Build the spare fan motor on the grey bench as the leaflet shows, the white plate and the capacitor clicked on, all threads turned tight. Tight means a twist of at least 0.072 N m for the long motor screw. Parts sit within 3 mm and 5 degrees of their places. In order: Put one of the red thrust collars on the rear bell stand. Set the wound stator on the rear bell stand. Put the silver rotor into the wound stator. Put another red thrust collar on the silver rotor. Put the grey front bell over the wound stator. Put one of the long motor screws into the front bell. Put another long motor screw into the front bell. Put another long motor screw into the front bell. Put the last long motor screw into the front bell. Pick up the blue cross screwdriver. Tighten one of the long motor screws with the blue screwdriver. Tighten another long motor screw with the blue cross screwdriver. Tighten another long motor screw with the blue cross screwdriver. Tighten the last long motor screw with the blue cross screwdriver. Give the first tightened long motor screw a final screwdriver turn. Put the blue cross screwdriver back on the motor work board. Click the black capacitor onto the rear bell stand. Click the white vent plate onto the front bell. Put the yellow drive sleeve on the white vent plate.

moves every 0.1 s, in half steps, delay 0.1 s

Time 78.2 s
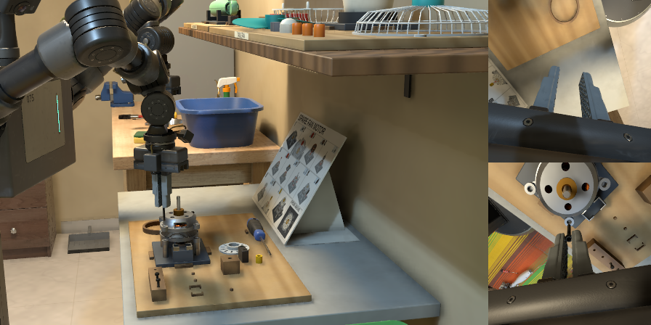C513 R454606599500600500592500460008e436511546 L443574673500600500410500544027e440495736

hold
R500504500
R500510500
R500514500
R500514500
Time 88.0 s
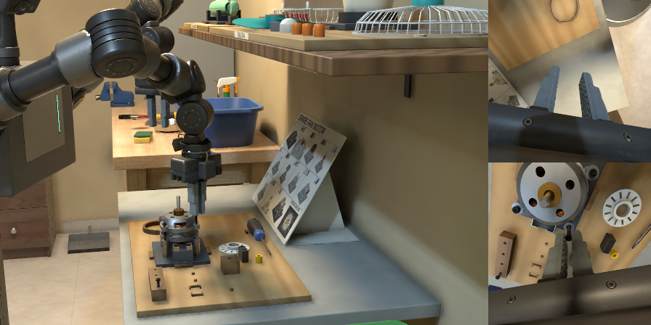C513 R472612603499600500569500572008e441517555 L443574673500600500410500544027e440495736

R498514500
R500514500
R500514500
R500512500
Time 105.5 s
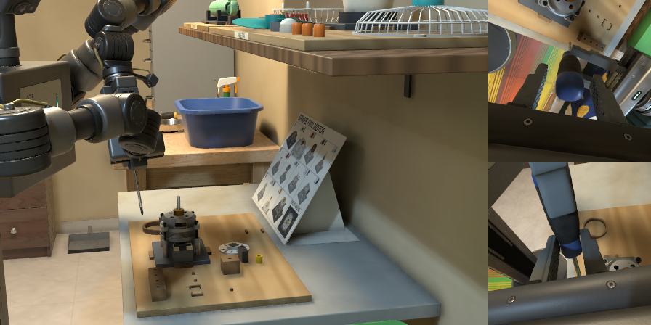C513 R437583609478547585595493529027e412551497 L435573611519591462540458419055e444491692

L503522493
L500510498
hold
L500502502500500500460
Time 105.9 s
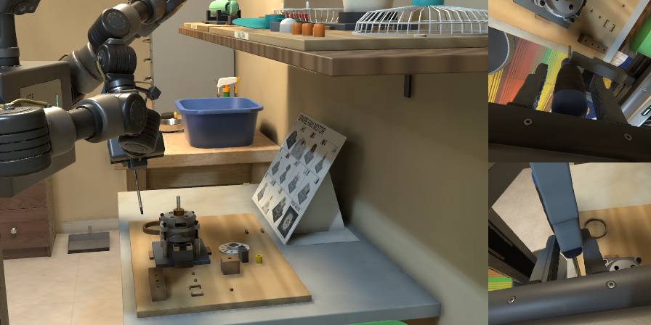C513 R437583609478547585595493529027e412551497 L436578609519591462540458419055e446494688

L500502500500500500460
L500502500500500500460
hold
L500502502500500500460
hold
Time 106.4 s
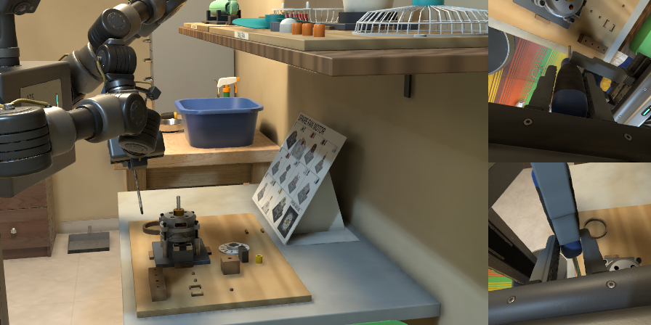C513 R437583609478547585595493529027e412551497 L436578609519591462540458419029e446494688

hold
L500502500
hold
hold
R500502500500498500525
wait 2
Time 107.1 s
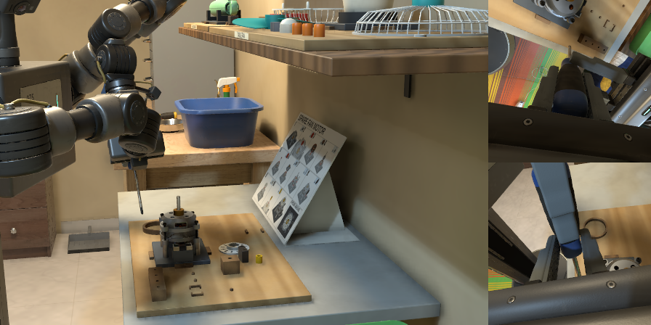C513 R437583609477547585595493529027e412551497 L436578609519591462540458419029e446494688

hold
hold
hold
R502496489
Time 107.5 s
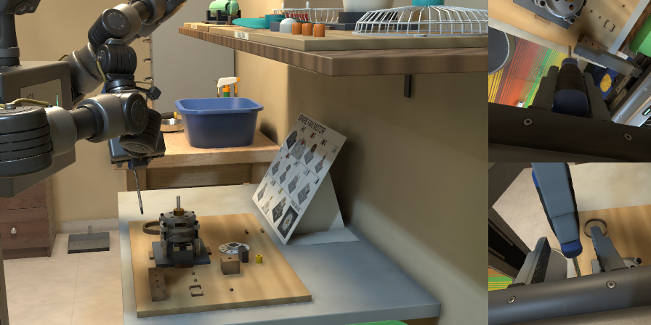C513 R437583609477547585595493530052e413550497 L436578609519591462540458419029e446494688

R505488473
R515478447 L502502500500498502500
R524474418 L507500495503494504500
R533484399 L517502491508486509500
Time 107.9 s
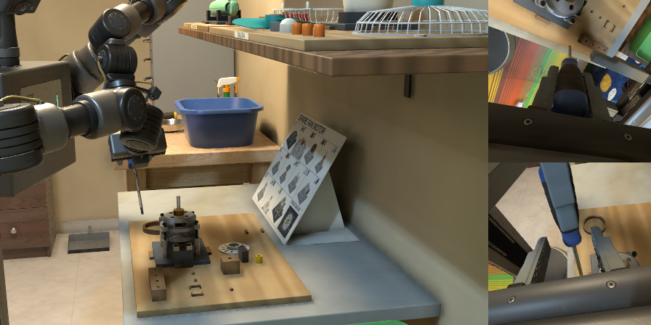C513 R439579602477547585595493530052e409549495 L437578609518591462541458419029e446495688

R539504389 L528502485515478516500
R543520389500500500500 L535504481518472519500
R547526388 L539502479520470521500e486498458
R541526401500500500500 L539502481520468519500
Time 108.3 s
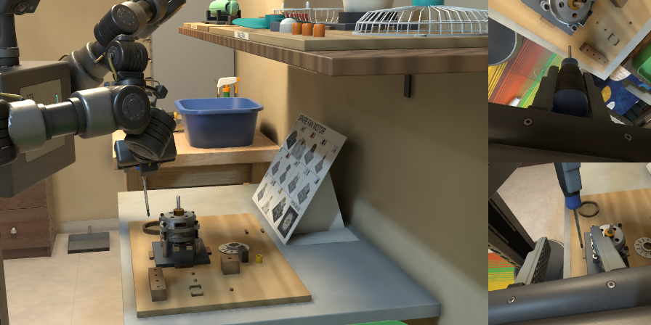C513 R447580581477547585595493530052e401547490 L442579606513596474557472423029e446496684

R531520423 L537500479521468517500
R518514452 L537500481521468515500
R508508478 L537502481523468514500
L534500484518472511500
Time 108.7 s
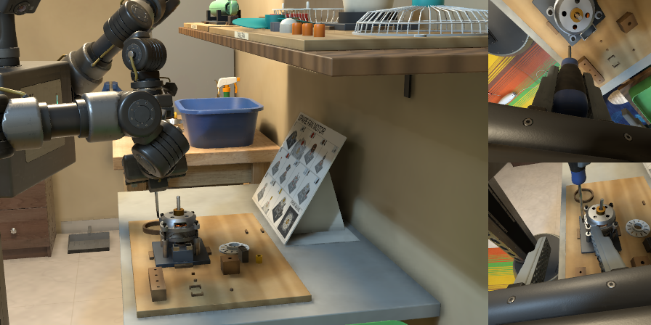C513 R452583567477546586595492529052e401544490 L450578602505599490575490434029e443497673

R500502500 L524500488514478508500
L513500494509466504500
L506502499504438501500e491502483
L500502500500412500500e495498497
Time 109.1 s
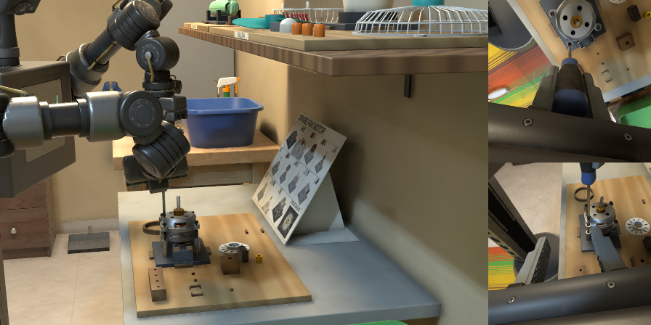C513 R452583567477547585595493530052e401544491 L454578600500600500588500452029e440499662

Re498490500 L500502502500400500500e496496503
L500502502500418500500e494492501
L500502500500454500500
hold
